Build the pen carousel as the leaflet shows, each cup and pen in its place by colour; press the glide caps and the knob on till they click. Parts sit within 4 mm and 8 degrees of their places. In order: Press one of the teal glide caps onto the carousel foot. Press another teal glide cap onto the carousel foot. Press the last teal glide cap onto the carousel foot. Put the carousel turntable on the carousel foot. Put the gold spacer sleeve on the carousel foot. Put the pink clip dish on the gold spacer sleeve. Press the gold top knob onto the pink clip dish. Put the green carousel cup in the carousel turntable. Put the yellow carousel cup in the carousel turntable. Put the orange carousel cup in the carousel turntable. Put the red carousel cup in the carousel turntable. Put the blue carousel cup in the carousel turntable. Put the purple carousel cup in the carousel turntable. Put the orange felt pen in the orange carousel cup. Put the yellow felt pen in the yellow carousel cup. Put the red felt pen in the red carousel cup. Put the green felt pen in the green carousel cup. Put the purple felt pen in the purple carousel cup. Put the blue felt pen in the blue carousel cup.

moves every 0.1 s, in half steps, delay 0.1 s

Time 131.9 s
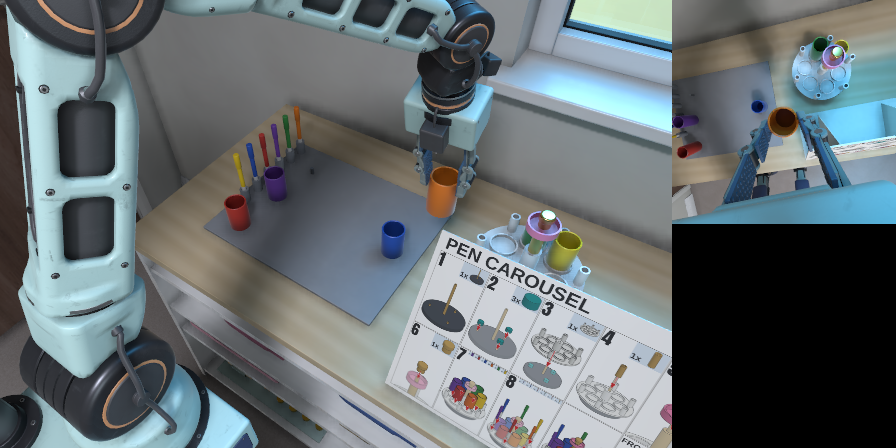C548 R540625389512597522587500450046e461526332

R600462487502486499500
R599462486501486497500
R600464487499486498500
R600472487500486500500
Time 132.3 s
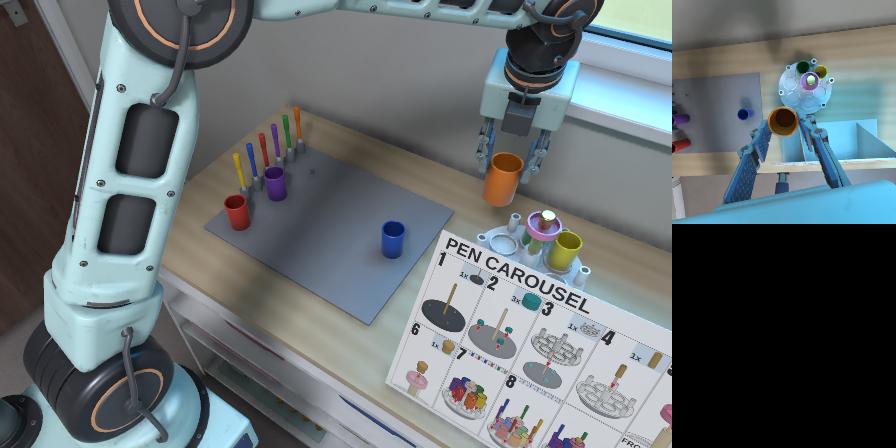C548 R562617386510597524592500460046e475533337

R604486490502486499500
R600510487501486497500
R594536489501486497500
R576568491502486499500
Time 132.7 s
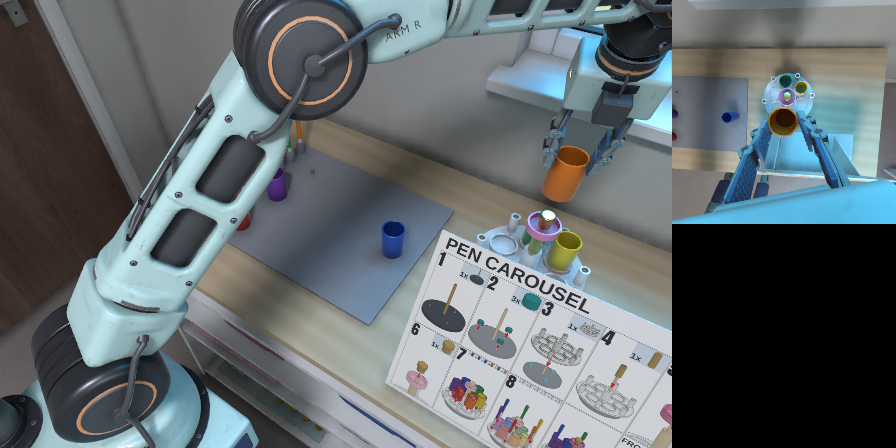C548 R583614383507597524595501470046e495547339

R553590496502486499500
R529598500502488496500
R514602500501488497500
R504606499500488500500
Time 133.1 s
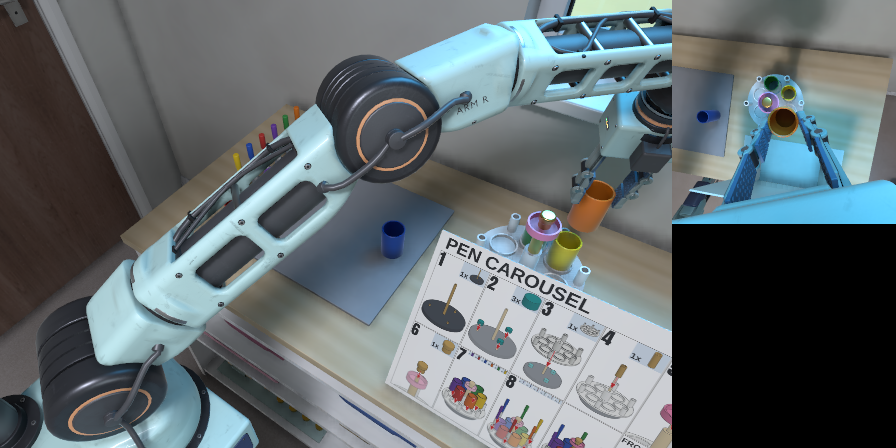C548 R595631382504597525598501480046e508562339

R501606502500490500500
R500608500499490498500
R500600500501492497500e514530510
R500578500502494499500e510528510
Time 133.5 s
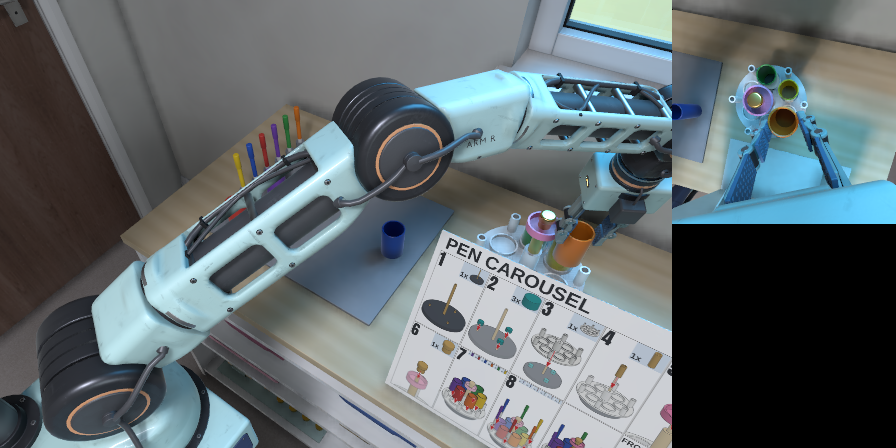C548 R596655382502597525599500489046e512569340

R500556500500496500500
R499528498
R500508500
hold
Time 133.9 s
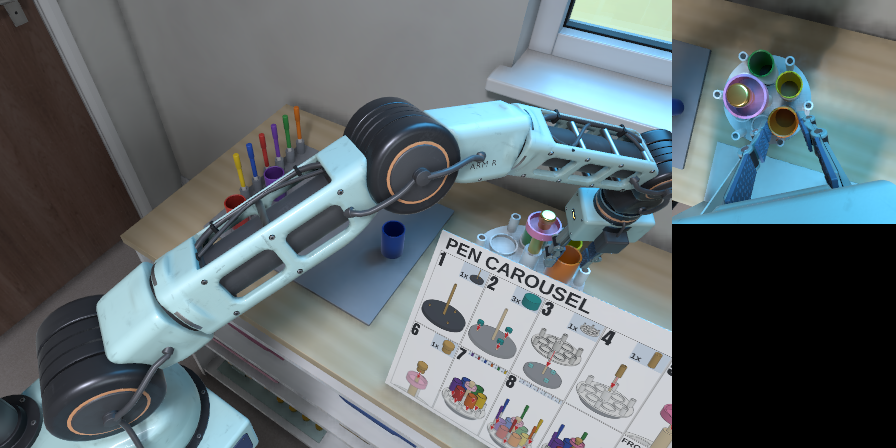C548 R596668382502597526600500492046e514574341

hold
R500510500
R502518499
R502522499
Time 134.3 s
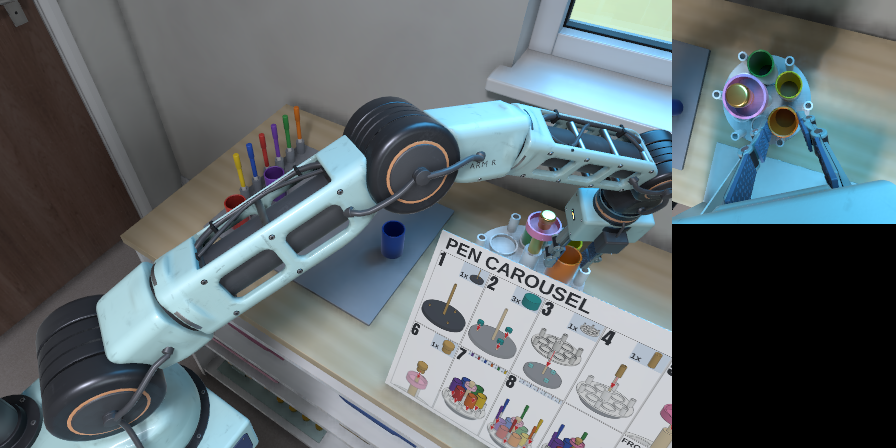C548 R596669382502597526600500492046e514575341

R500518500
R498514501
R500514500
R500514500
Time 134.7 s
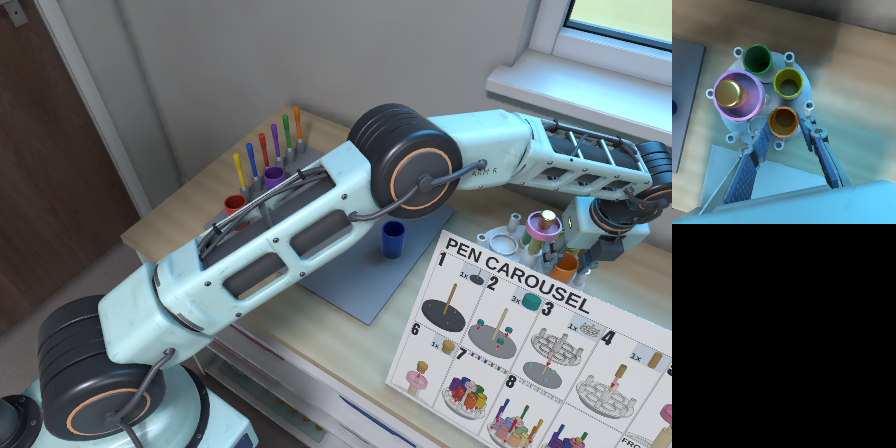C548 R596673382502597526600500492046e515577342

R500510500
R500506500
hold
hold
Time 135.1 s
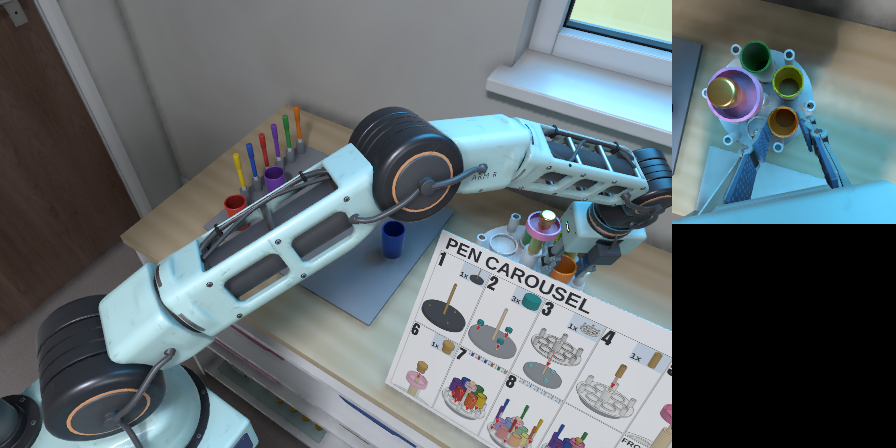C548 R596675382502597526600500492046e515578342

hold
hold
R500500500500500500510
R500500500500500500508
hold
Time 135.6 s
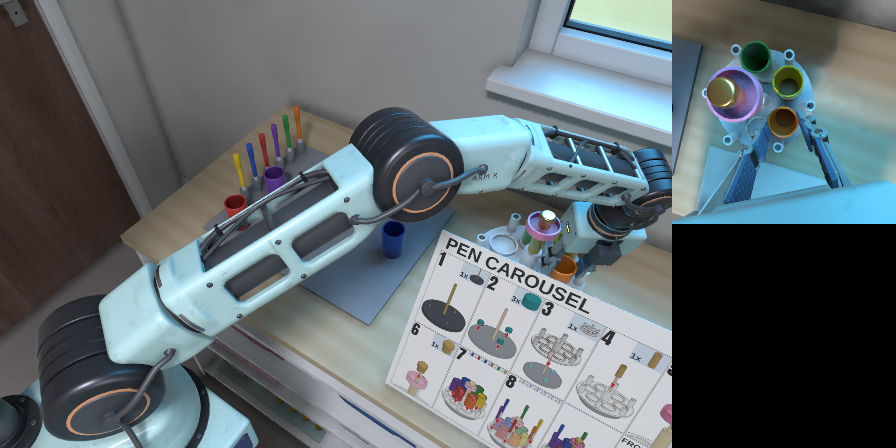C548 R596675382502597526600500492054e515578341

hold
R500484500
R500458500
R500428500
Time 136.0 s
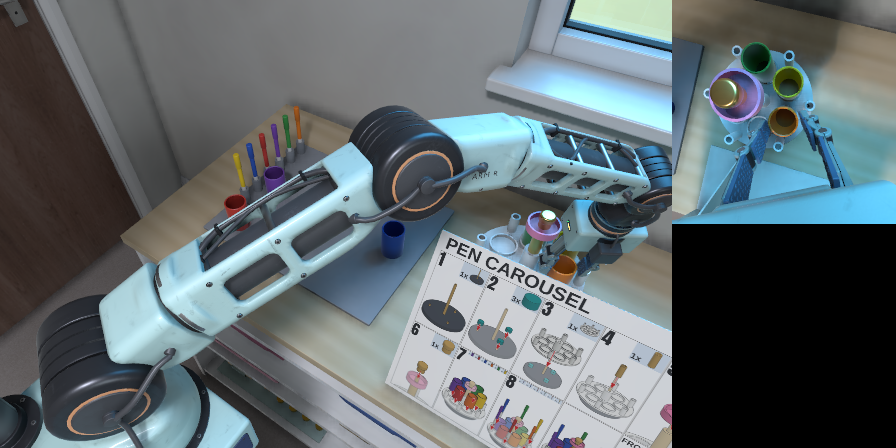C548 R596673382502597526600500492054e515577341

R498402501
R494392502498502501500
R486390505
R469400511498502501500
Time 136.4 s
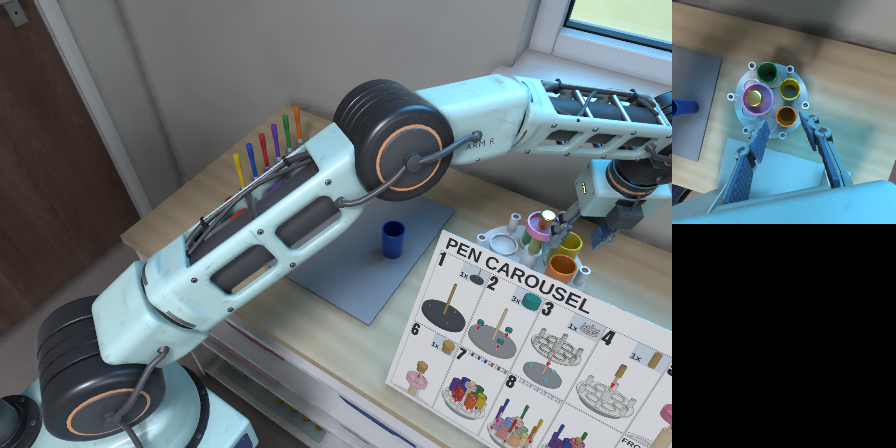C548 R595652382502597525600500491054e512569340

R449410518
R428430525498502501500
R411458529498504501500
R402484533e418430515
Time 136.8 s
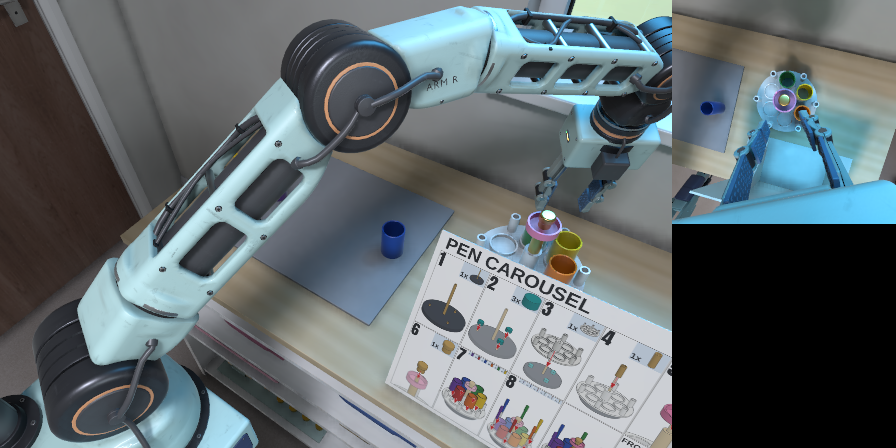C548 R583634387503597525599500489054e501555341

R397504534497502499500
R400520534
R397528534498504501500
R402530533
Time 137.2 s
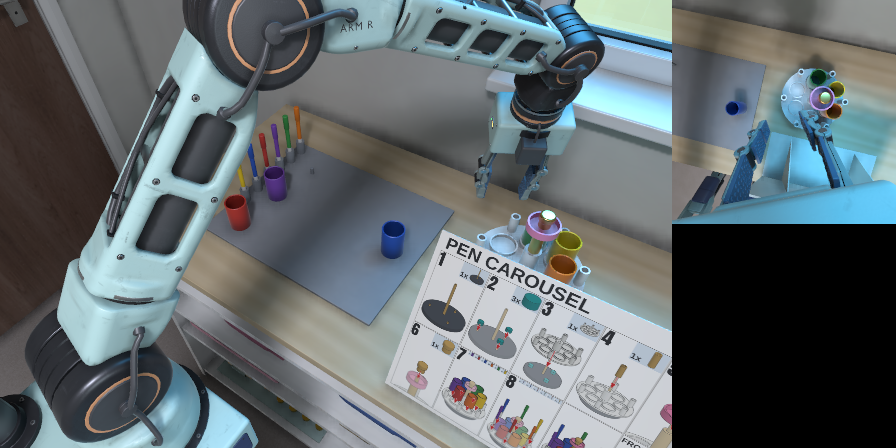C548 R561636394504597523599499487054e484541343

R402530533497502502500
R400530534497502502500
R400530534498504501500
R399530533498504501503
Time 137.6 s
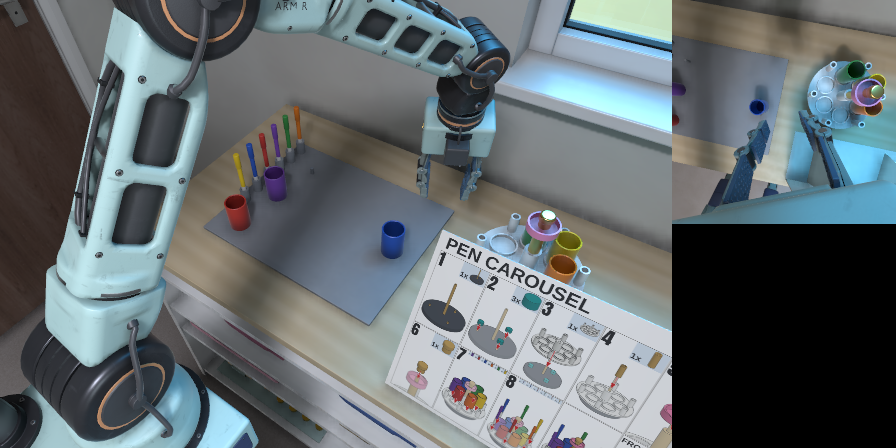C548 R539643401504597522599499485054e472535343

R400530534
R400530534498502501500
R400532534498504501500
R402530533499504503500
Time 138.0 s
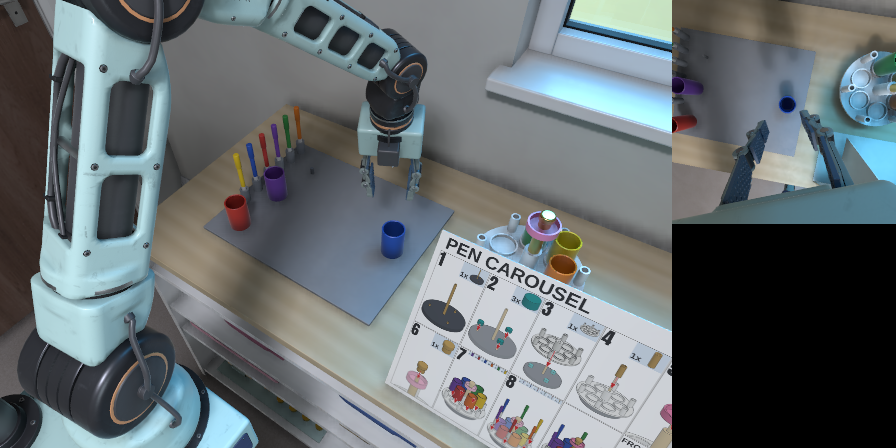C548 R514650409505598520598499482057e460531345

R400530534499504503500e458500517
R400530534498502501500
R400532534498502501500
R400532534498502501500
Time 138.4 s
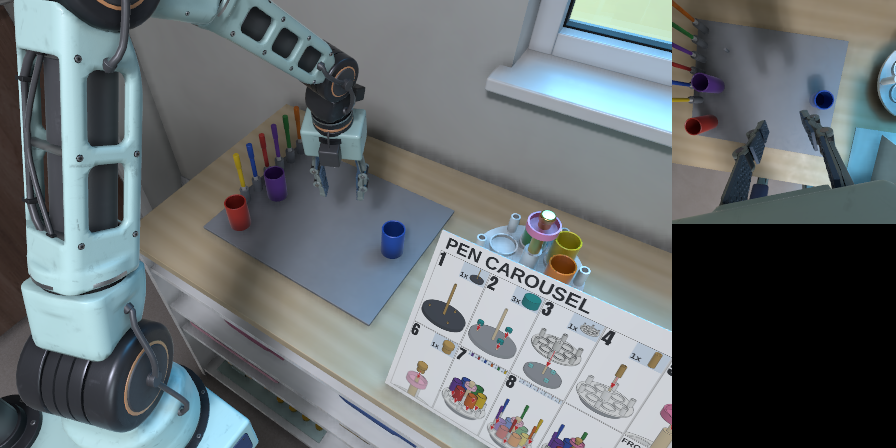C548 R495656416504598519598500480057e453531348

R400530534498502501500
R399530533498502501500
R399530533
R398530535498502501500
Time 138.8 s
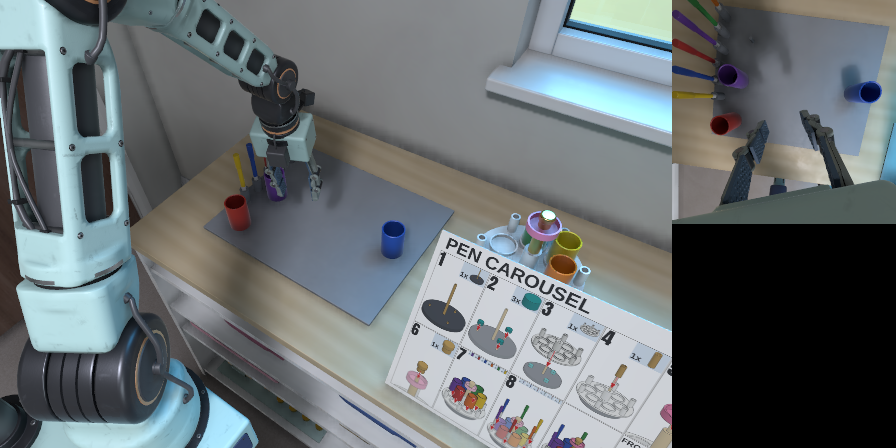C548 R473663423505598518598500478057e444533353

R398530535498504501500
R400530534
R399530533501502502500e442524525
R414526527
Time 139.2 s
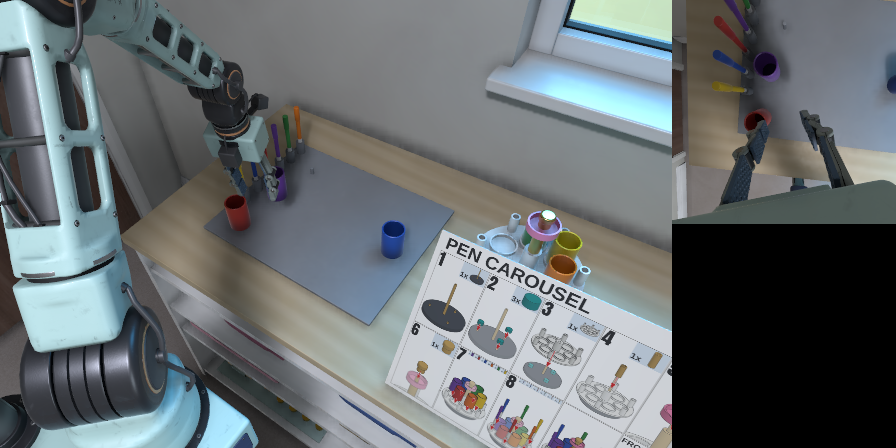C548 R451670431505598517597499476057e433537359

R431520523
R459512514
R483506507
hold
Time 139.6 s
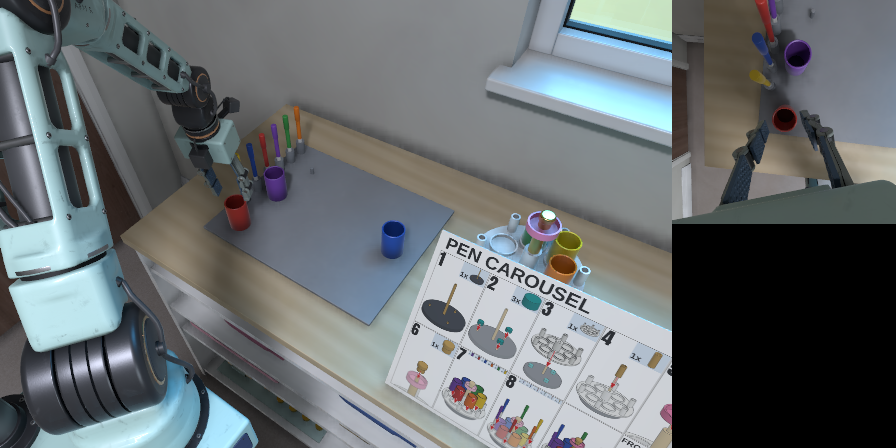C548 R438674435505598517597500475057e424541363

hold
hold
hold
R502524499
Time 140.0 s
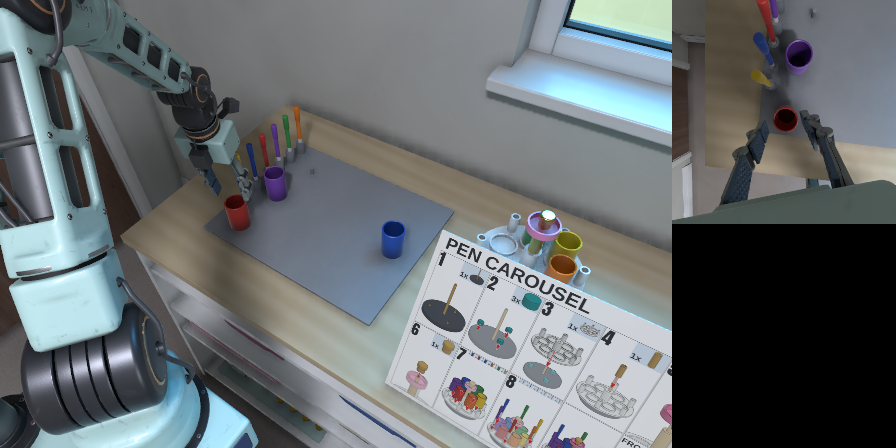C548 R439674435504598517597500475057e424542363

R502548499
R500550500
R500534500500500500486
R500516500
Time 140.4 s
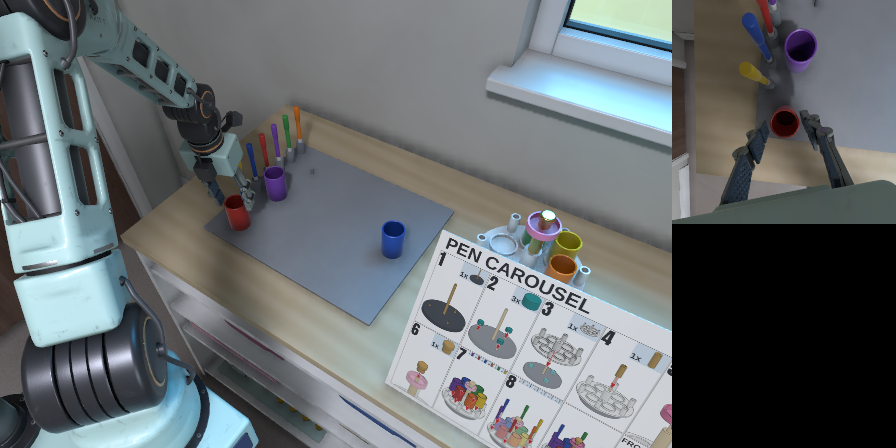C548 R439682435504598517597500475057e424545367

R500508500
hold
hold
R500476500500502500496
R503446498500504500500
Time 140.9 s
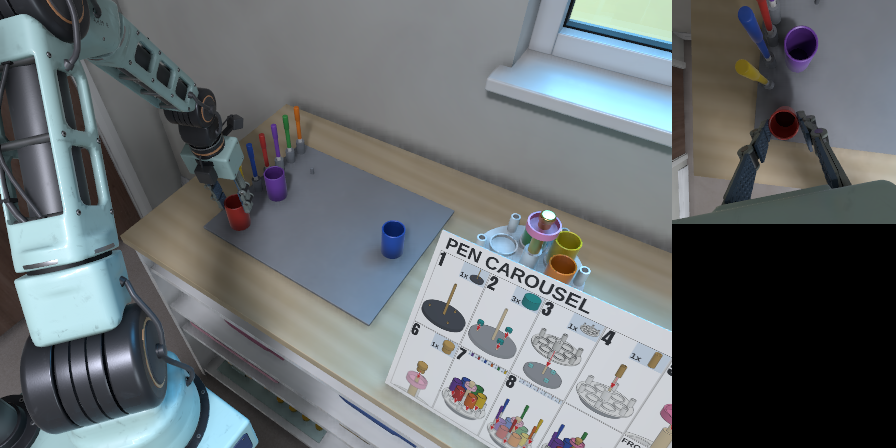C548 R439683435504598517597500475047e424546368

R510416493500506500500
R519402489500508500500
R534402482498510501500
R549410472497512499500
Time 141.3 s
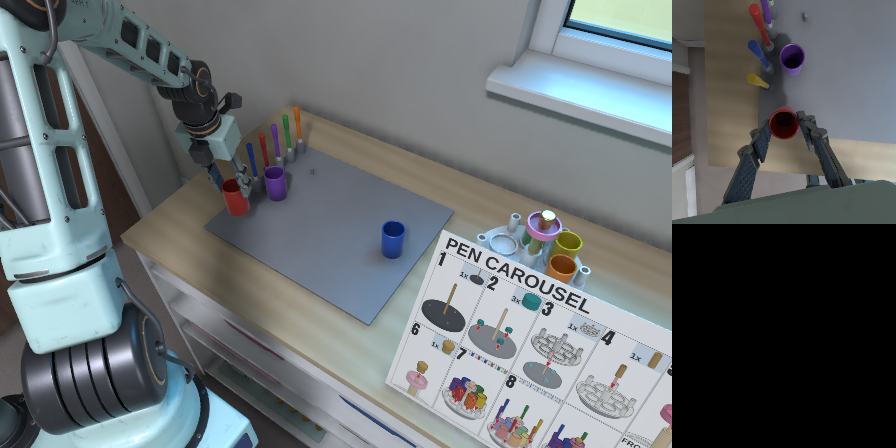C548 R442664433505598517596500470046e426536355

R563424464499512498500
R574436459500512500500
R582452454500514500500
R587466450497514499500
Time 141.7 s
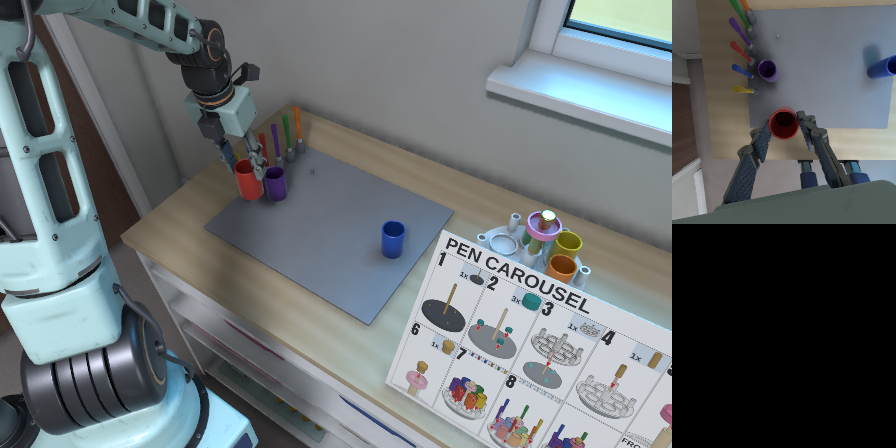C548 R454650426506598517593500463046e430529346

R592476450499514498500e521486471
R595484447499516498500
R595486447500516500500
R593486451500516500500
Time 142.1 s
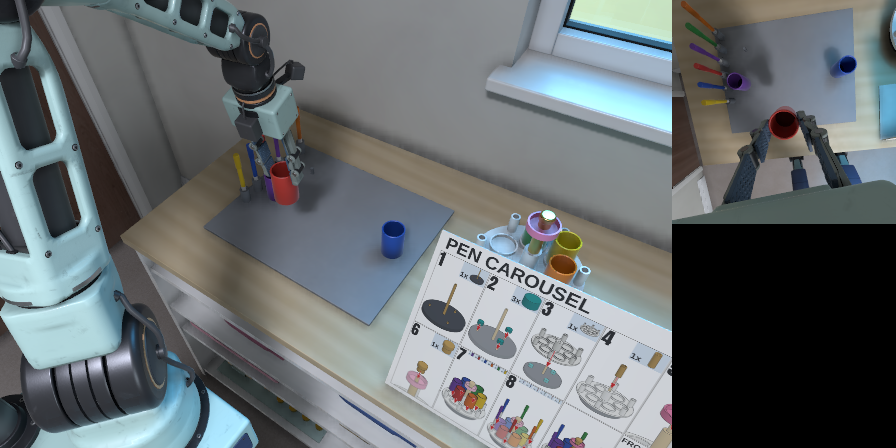C548 R473644415508598516588500453046e436526339

R595486452499516498500
R595488455499516498500
R597488458499516498500
R599486461500516500500
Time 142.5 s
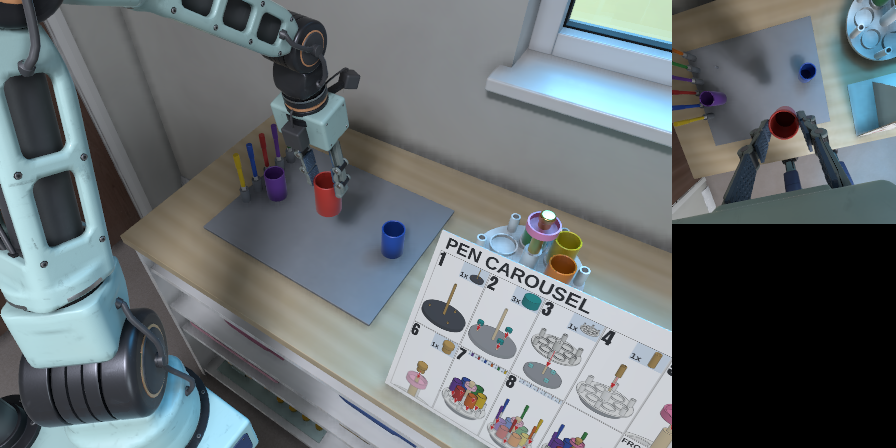C548 R494641405510598515582501443046e442525336

R601486463500516500500
R602486465499518498500
R601486467499518498500e527516530
R602486472499516498500
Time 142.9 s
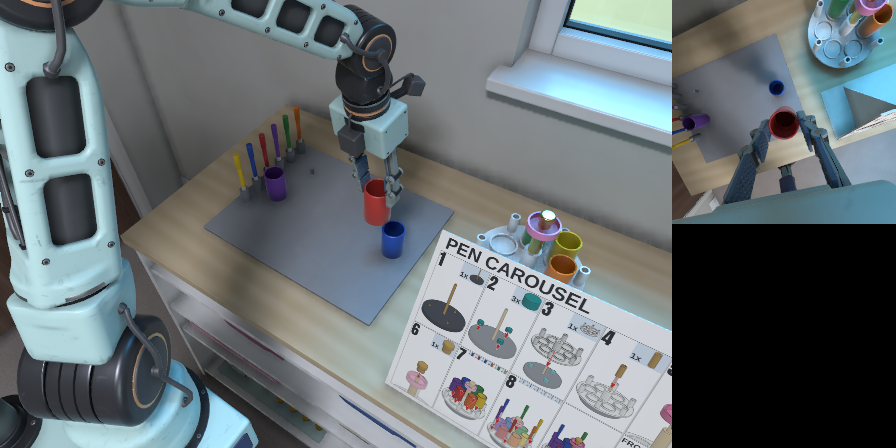C548 R516638396511599513574501433046e449526339

R601486475499516498500
R604488475500516500500
R604488478502516499500
R605490480501514497500
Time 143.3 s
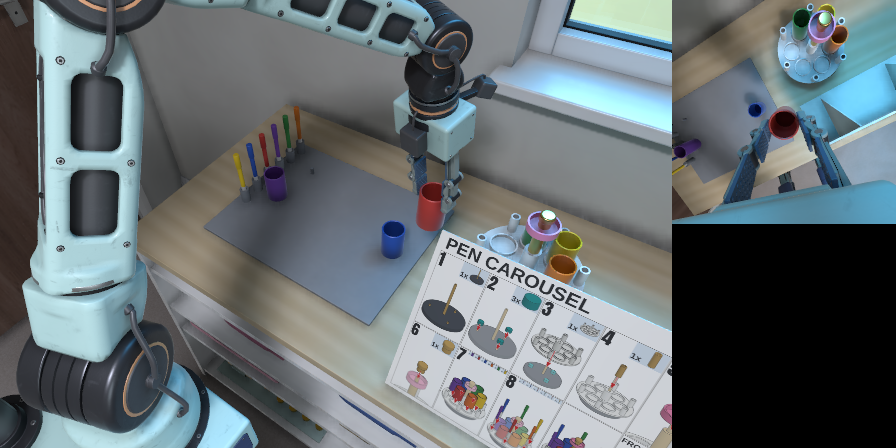C548 R538635391512599511565500424046e458531346

R606496481501514497500
R604510482499514498500
R597528482499514498500
R591546481501514497500
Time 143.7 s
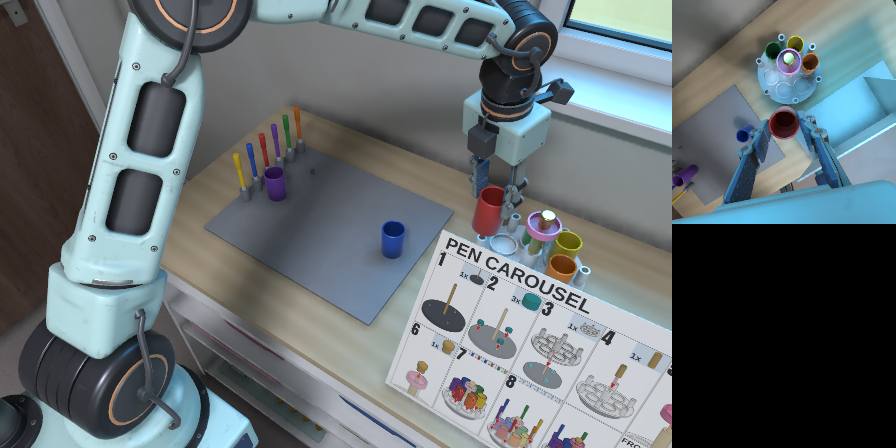C548 R561635386513599509557500418046e472540352

R575568485502512499500e562558523
R558586489502512499500
R538598496501510497500
R522598497501510497500
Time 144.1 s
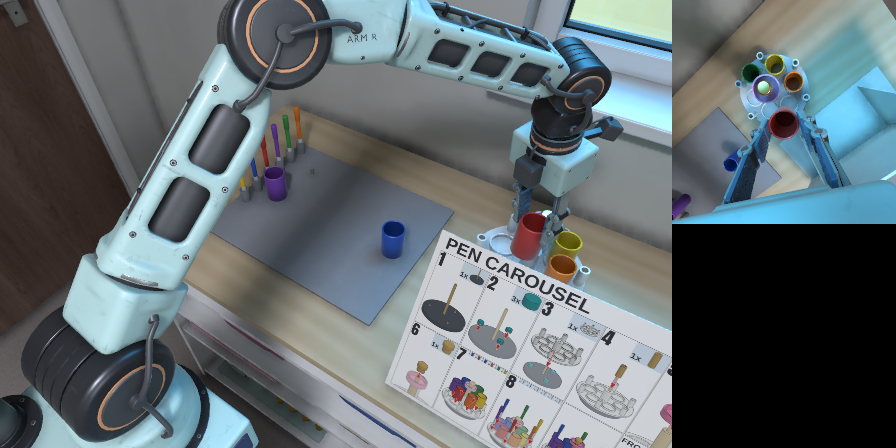C548 R578651383514599508548500412046e489556358

R509580499501508497500
R502558499
R499530498502502499500
R498508501
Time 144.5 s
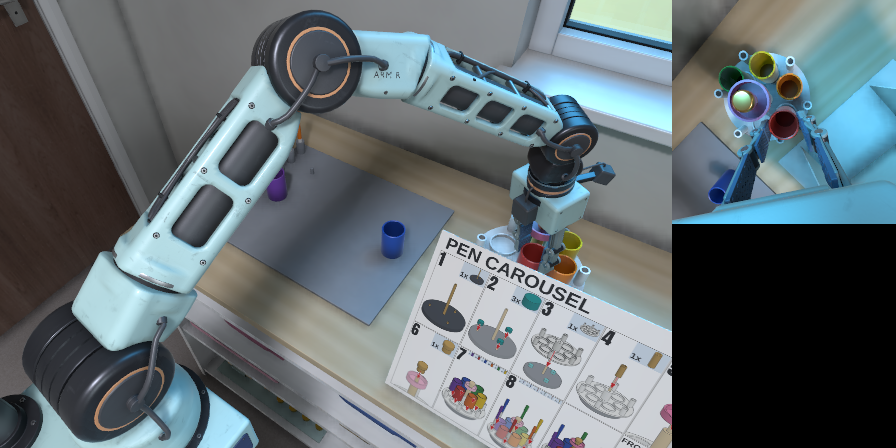C548 R580666382515599507544500410046e492561360

hold
hold
R500510500
R501520497
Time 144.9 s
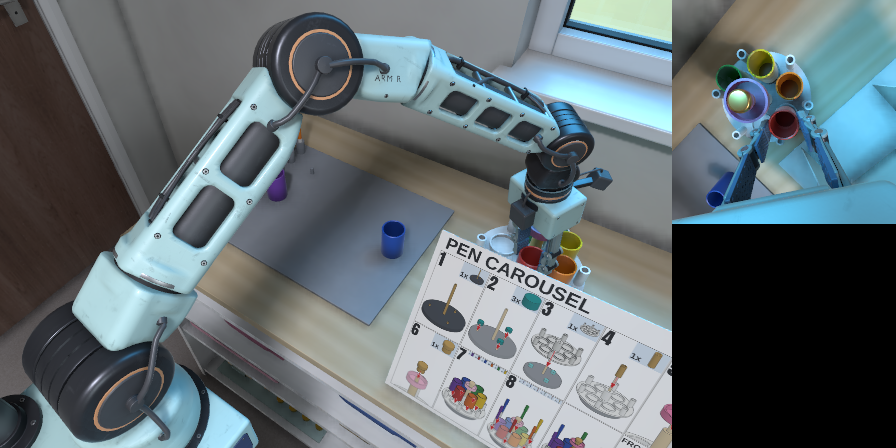C548 R580667383516598508543500410046e492561360

R499524498
R500520500
R500516500
R502516499
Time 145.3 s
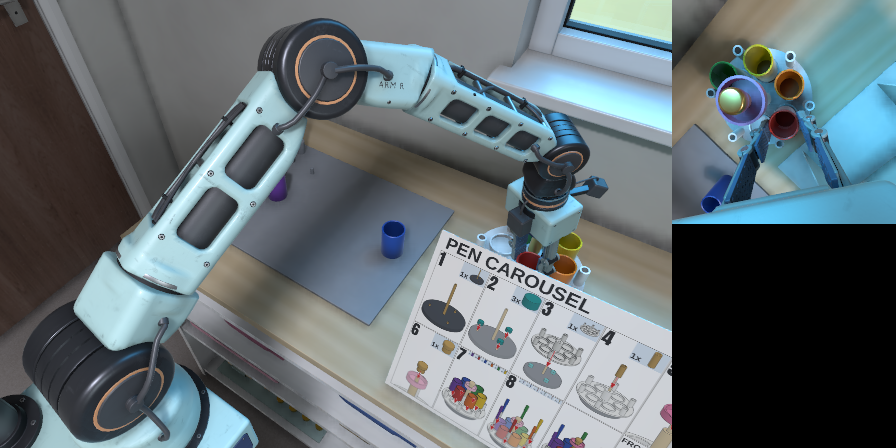C548 R580672382516598508543501410046e493563360

R499514498
R500510500
R500506500
hold
